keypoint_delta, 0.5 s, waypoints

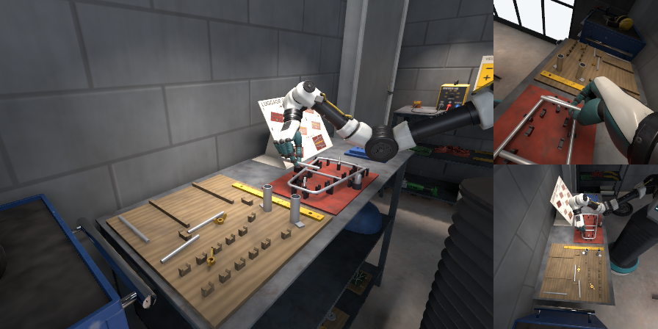R 157 289 773, 26 93 -25, -69 0 -73, 0, tips 15 37 124, 16 57 125, 7 45 63, -10 43 56, -22 42 51. Base. Camera 393, -1 36 93, 100 2 0

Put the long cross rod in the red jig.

R607522577502499498502499498t503515495i503486494m500500500r500500500l500500500 B500500500
